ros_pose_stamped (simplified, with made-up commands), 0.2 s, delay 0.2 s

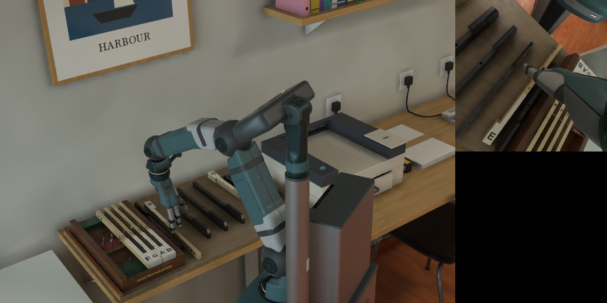R 559 -156 90, 52 -30 -80, -69 40 -60, 32, tips 69 88 86, 32 130 109, 6 139 115. Base. Camera -565 1290 1233, 46 -76 -47, -87 -49 -5
pose: {position: {x: 0.5590, y: -0.1556, z: 0.0897}, orientation: {x: -0.472, y: 0.822, z: -0.276, w: 0.159}}
gripper: {position: 0.0318}
thumb: {thumb_x: 0.0690, thumb_y: 0.0879, thumb_z: 0.0865}
index: {index_x: 0.0319, index_y: 0.1302, index_z: 0.1094}
middle: {middle_x: 0.0056, middle_y: 0.1391, middle_z: 0.1152}
base: {forward: 0.0000, left: 0.0000, turn_left: 0.000}

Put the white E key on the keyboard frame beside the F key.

pose: {position: {x: 0.5586, y: -0.1555, z: 0.0707}, orientation: {x: -0.472, y: 0.822, z: -0.276, w: 0.159}}
thumb: {thumb_x: 0.0691, thumb_y: 0.0879, thumb_z: 0.0865}
index: {index_x: 0.0318, index_y: 0.1304, index_z: 0.1093}
middle: {middle_x: 0.0057, middle_y: 0.1393, middle_z: 0.1151}
